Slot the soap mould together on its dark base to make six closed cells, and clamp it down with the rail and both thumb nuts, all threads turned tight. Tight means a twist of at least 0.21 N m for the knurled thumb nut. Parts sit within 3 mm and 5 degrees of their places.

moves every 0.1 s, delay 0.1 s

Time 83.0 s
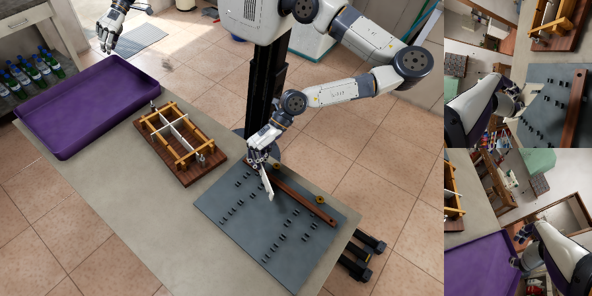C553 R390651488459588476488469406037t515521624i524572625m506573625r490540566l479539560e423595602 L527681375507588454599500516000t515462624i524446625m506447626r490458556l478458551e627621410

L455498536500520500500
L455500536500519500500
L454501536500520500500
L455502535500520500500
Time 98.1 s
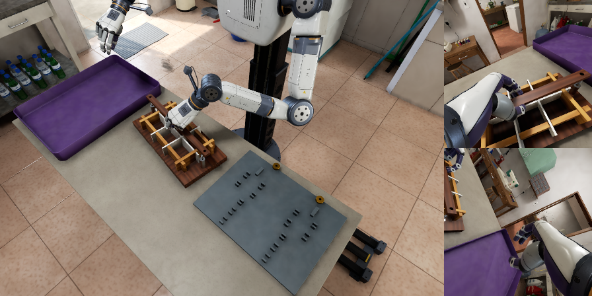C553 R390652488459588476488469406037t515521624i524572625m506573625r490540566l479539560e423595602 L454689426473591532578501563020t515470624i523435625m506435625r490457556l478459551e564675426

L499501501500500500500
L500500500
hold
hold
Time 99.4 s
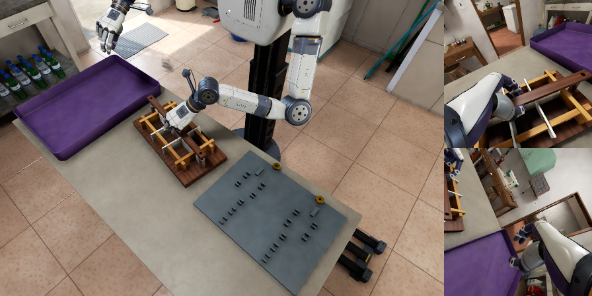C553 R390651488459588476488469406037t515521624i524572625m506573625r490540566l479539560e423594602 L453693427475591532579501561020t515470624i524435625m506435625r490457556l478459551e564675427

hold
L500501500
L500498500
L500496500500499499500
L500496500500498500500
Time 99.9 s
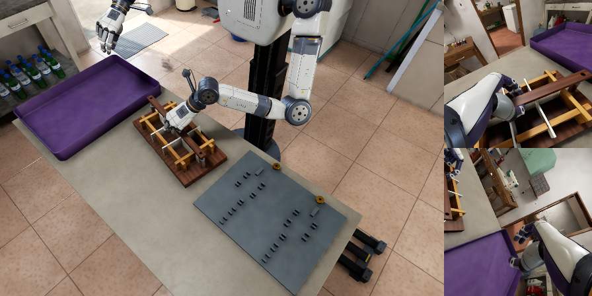C553 R390651488459588476488469406037t515521624i524572625m506573625r490540566l479539560e423595602 L453693427475592532579501561020t515470624i524435625m506435625r490457556l478459551e564675427

L500499500
L501504500
L500506500
L500507500
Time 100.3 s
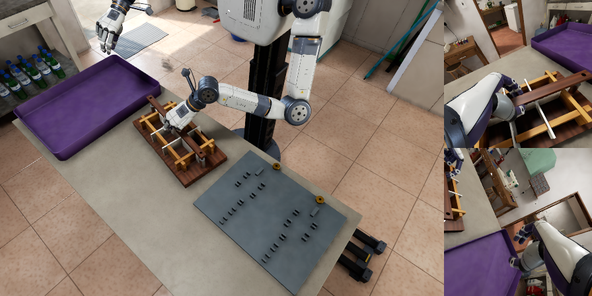C553 R390651488459588476488469406037t515521624i524572625m506573625r490540566l479539560e423595602 L453693427475592531578501562020t515470624i524435625m506435625r490457556l478459551e564676427

hold
hold
hold
L500501500
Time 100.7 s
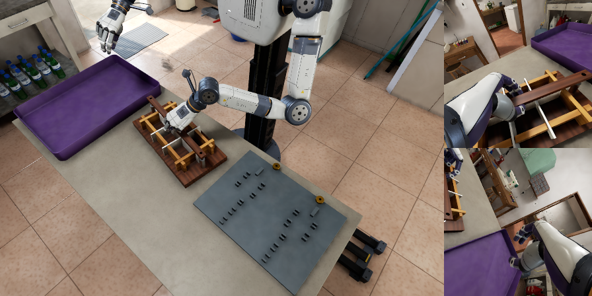C553 R390651488459588476488469406037t515521624i524572625m506573625r490540566l479539560e423594602 L453694427474591531578501562020t515470624i524435625m506435625r490457556l478459551e564676427

L500498500
L500496500499499501500
L501496500498498502500
L501499500
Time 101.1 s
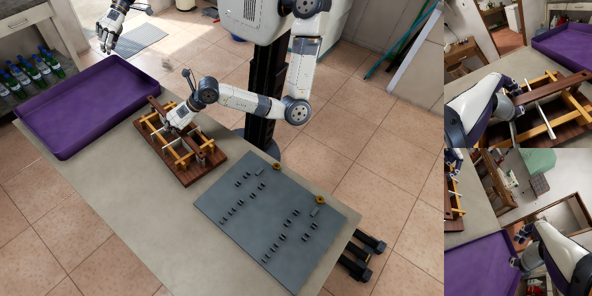C553 R390652488459588476488469406037t515521624i524572625m506573625r490540566l479539560e423595602 L453693427474592531578501563020t515470624i524435625m506435625r490457556l478459551e564676427

L500503500
L500506500
L500507500
L500505500
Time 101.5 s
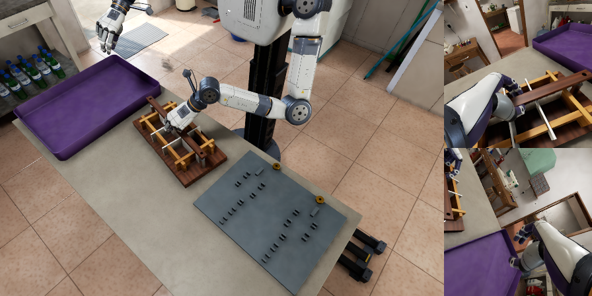C553 R390651488459588476488469406037t515521624i524572625m506573625r490540566l479539560e423595602 L453694427472592529577503564020t515470624i524435625m506435625r490457556l478459551e565676428

hold
hold
L500502500
L500505500
L500509500t502490497i499505499
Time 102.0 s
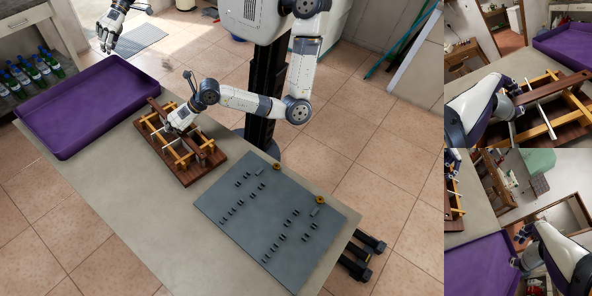C553 R390651488459588476488469406037t515521624i524572625m506573625r490540566l479539560e423595602 L453695427472592529577503564020t515470624i524435625m506435625r490457556l478459551e565677429

L500511501
L500511501
L500508501
L500504500
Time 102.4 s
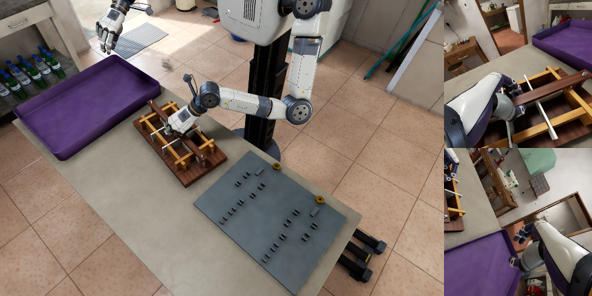C553 R390651488459588476488469406037t515521624i524572625m506573625r490540566l479539560e423595602 L453699427472592529577503564020t515470624i524435625m506435625r490457556l478459551e566677430

L500502500
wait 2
Lt501495499i500502500m500502500
L500500500t500501500i500501500m500501500
L500499500t500502500i500498500m500498500
L500498500t500504500i500496500m500496500
L500493500
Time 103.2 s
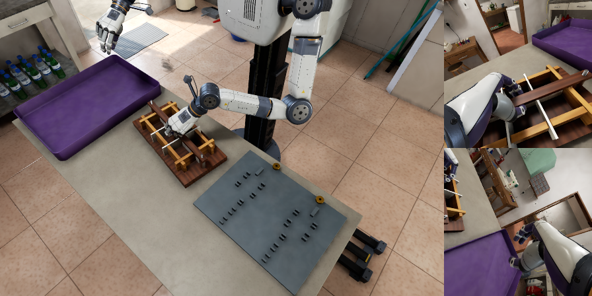C553 R390651488459588476488469406037t515521624i524572625m506573625r490540566l479539560e423595602 L453700427472592529577503564022t515472624i524434625m506434625r490457556l478459551e566678430

L502487499t501500500i500499500m500499500
L512479496498500498500t500505500i500497500m500496500r500501502l500501501
L524476492496500497500i500497500r500502506l501502505
L538482487496500496500r500502505l500501504
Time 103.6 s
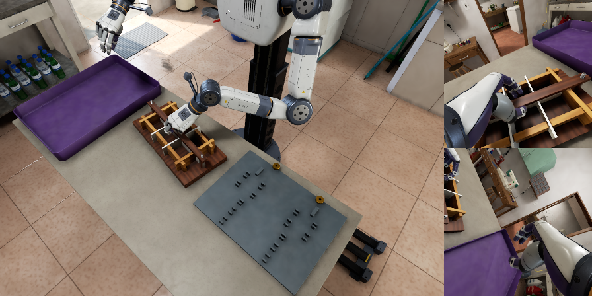C553 R390652488459588476488469406037t515521624i524572625m506573625r490540566l479539560e423595602 L454696427473592528577503564028t516474624i524431625m506431625r490457556l478459551e566677429

L549493484496500496500i500498500r500503505l501501506
L555499482496500495500t500501501r500502503e550486486
L555500482496500495500r500501503l501501504
L554500482496500495500l500500502
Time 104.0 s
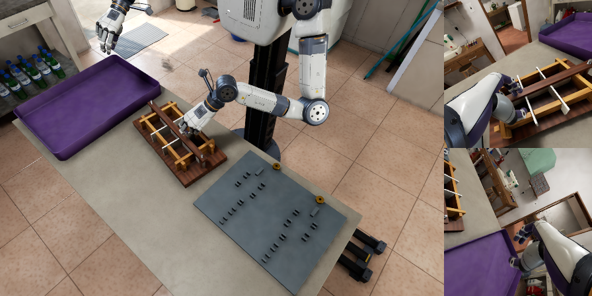C553 R390651488459588476488469406037t515521624i524572625m506573625r490540566l479539560e423595602 L472691421478595522577503564036t515479624i524427625m506427625r490461563l479461557e581673424

L554500483496501496500
L554500482496501496500r500499501
L554501482496500496500r500499501
L554501482496500496500r500499501
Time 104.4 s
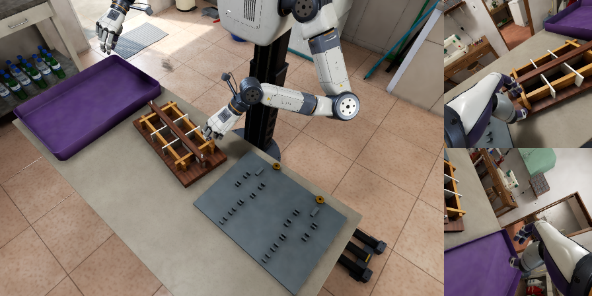C553 R390652488459588476488469406037t515521624i524572625m506573625r490540566l479539560e423595602 L494691413484597517578502563037t515479625i524427625m506427625r490461565l479461559e603663421

L555503482496500496500
L555505482496500496500r500500501
L554507482496500495500
L554509482496500495500
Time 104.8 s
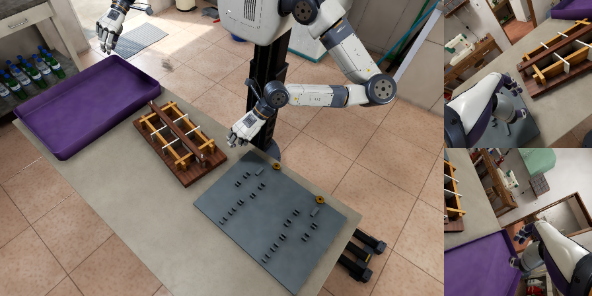C553 R390651488459588476488469406037t515521624i524572625m506573625r490540566l479539560e423595602 L516692406489599511577502563037t515479625i524427625m506427625r490460566l479461560e624645420

L553512482496499496500e524414485
L548515483496499496500e502405471
L541518486496501496500
L536521489497501496500
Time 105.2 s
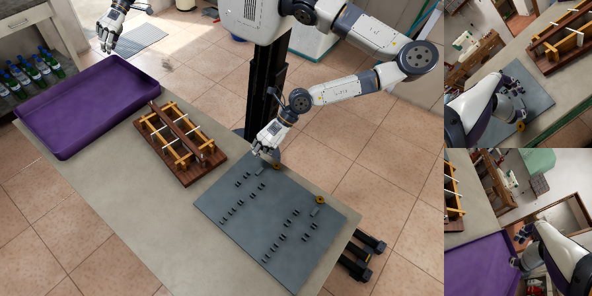C553 R390651488459588476488469406037t515521624i524572625m506573625r490540566l479539560e423594602 L537697399494600505577501564037t515479625i524427625m506427625r490460566l479461560e633613414

L532526491497500496500
L523524493
L513520497498500498500
L505513499499500499500
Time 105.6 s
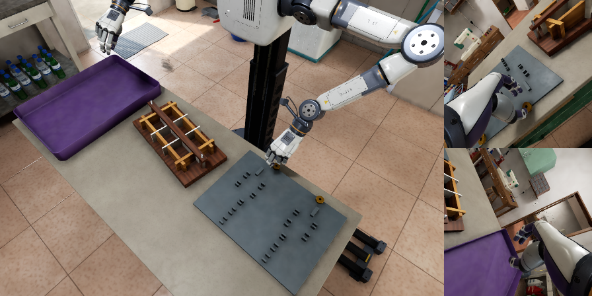C553 R390652488460588476488469406037t515521624i524572625m506573625r490540566l479539560e423594602 L549706394499600501577500563037t515479625i524427625m506427625r490460566l479461560e630601409

L501507500
hold
L499500500
hold
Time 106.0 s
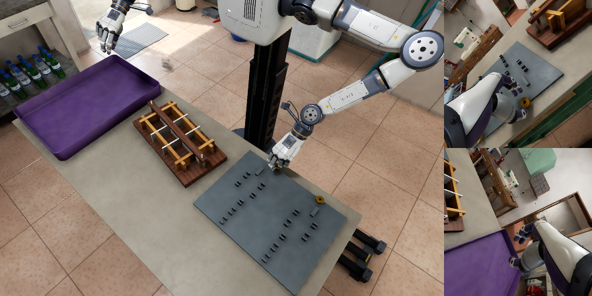C553 R390651488459588476488469406037t515521624i524572625m506573625r490540566l479539560e423594601 L551710394500600500577500563037t515479625i524427625m506427625r490460566l479461560e632606412

hold
L501502500
L500506500
L500512499
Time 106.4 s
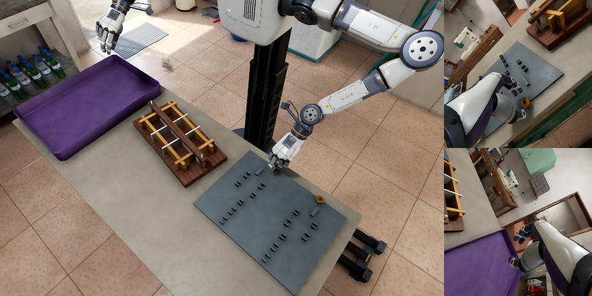C553 R390651488459588476488469406037t515521624i524572625m506573625r490540566l479539560e423594602 L551710394500600500577500563037t515479625i524427625m506427625r490460566l479461560e632607412

L500516499t500493500i500506500m500506500
L501515500t500497500i500502500m500501500
L500510500t500493498i499504499m500503499r500500499l500500499
L500505500t500495500i500506500m500505500r499500500l501500500
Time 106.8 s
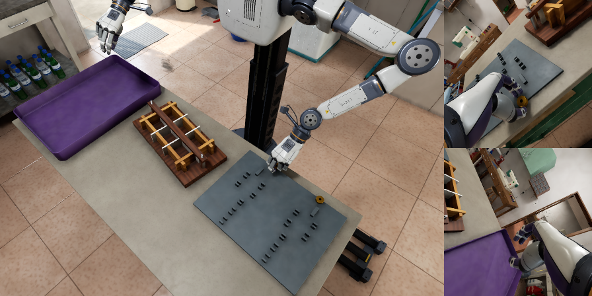C553 R390651488459588476488469406037t515521624i524572625m506573625r490540566l479539560e423594601 L551714394499600501577500563031t515476625i524430626m506430625r490460566l479461560e634615416

Lt500496500i500505500m500504500
Li500504500m500504500l500500501
Lt500502500i500499500m500505500
Lt500495498i499503499m500502499r501500499l500500499
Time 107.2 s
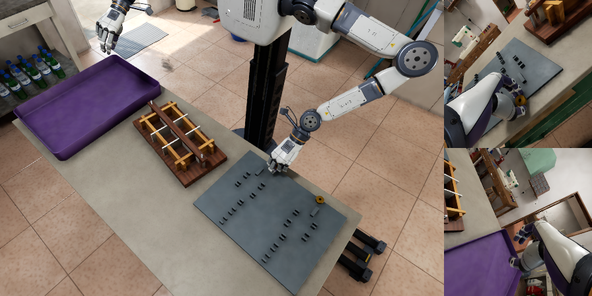C553 R390651488459588476488469406037t515521624i524572625m506573625r490540566l479539560e423594601 L551716394500600500577500563023t515472625i524434626m506434625r489460566l479461560e635617417

Lt501489497i499506499m500503499r501500497l501500497
hold
L500499500m500503499r500500497l501499497
L500494500r500500497
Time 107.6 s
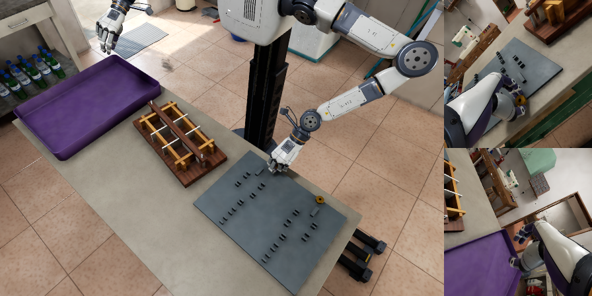C553 R390651488459588476488469406037t515521624i524572625m506573625r490540566l479539560e423594601 L551716394500600500577500563021t515471624i523435626m506435625r490460564l479461558e635617417

L499486500r500500497l500500498
L493473503r500500497l500500498
L485463508
L472460514i499506498r500499497l500499498
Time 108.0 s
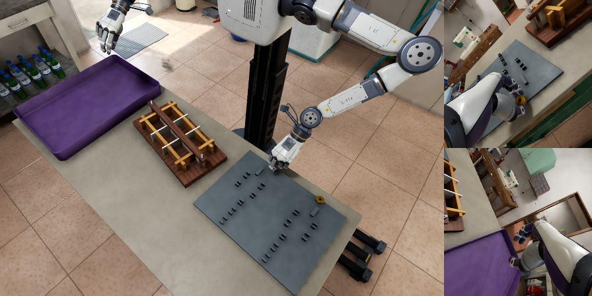C553 R390651488459588476488469406037t515521624i524572625m506573625r490540566l479539560e423594601 L550711394500600500577500563020t515470624i524434626m506435625r491460560l479460555e633610414

L463464519500499500500
L457470525
L453475527r499499498l500499498
L450480528
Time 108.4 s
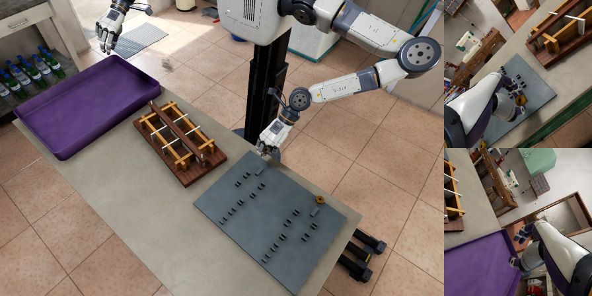C553 R390652488459588476488469406037t515521624i524572625m506573625r490540566l479539560e423594601 L539698400500600500577500564020t515470624i523435625m506435625r491459558l479459553e634618416

L447484528500501500500
L446487528r500498499
L446489528
L447491528
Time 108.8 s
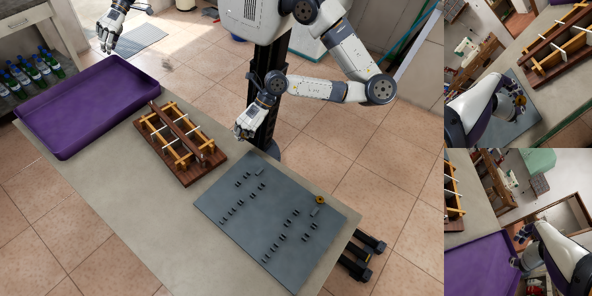C553 R390651488459588476488469406037t515521624i524572625m506573625r490540566l479539560e423594601 L517690412499600500577500563020t515470624i523435625m506435625r490458556l478458551e619651421

L447493529
L447495529
L447497529
L447499528e433519509
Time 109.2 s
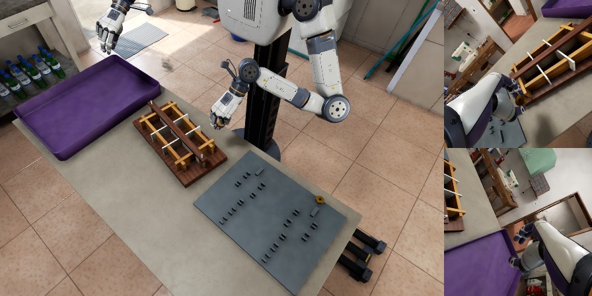C553 R390651488459588476488469406037t515521624i524572625m506573625r490540566l479539560e423594601 L496687424500600500577500563020t515470624i523435625m506435625r490457556l478458551e590670424

L446499529e435513511
L447499528e439508514
L447499529e441504517
L448501528t502490498m500504498
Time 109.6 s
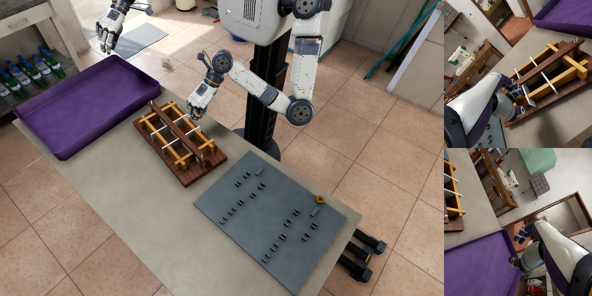C553 R390651488459588476488469406037t515521624i524572625m506573625r490540566l479539560e423595602 L474686435500600500577500563020t515470624i523435625m506435625r490457556l478458551e564676428

L447501529t502489497i499507498m500505498
L447500529t502487497i499508498m500506498
L447500529m500505498e451489519
L447501529m500505498e451480507
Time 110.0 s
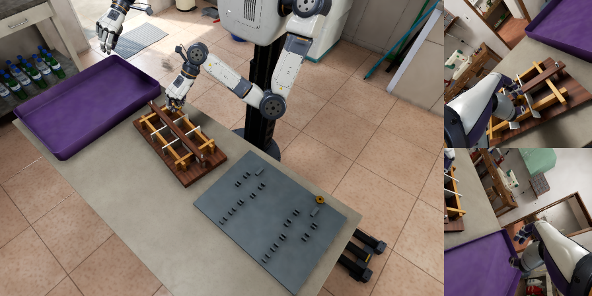C553 R390651488459588476488469406037t515521624i524572625m506573625r490540566l479539560e423595601 L453687446500600500577500564020t515470624i523435625m506436625r490457556l478458551e542676437

L448501528e451472497
L454502524e456469494
L460503521e463471497
L472504514e475478498
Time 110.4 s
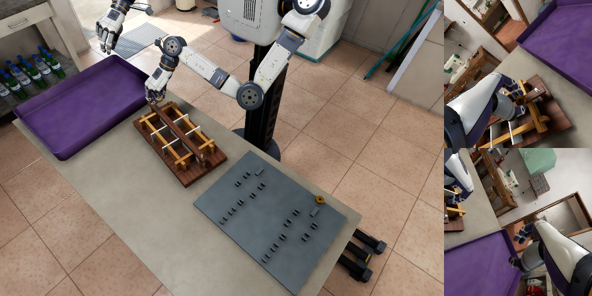C553 R390652488459588476488469406037t515521624i524572625m506573625r490540566l479539560e423595602 L435687457500600500577500563020t515470624i524435625m506436625r490457556l478458551e523666438

L485505508e487488498
L495504502
L499502500t501489497
Lt501491498i499506499m499503499
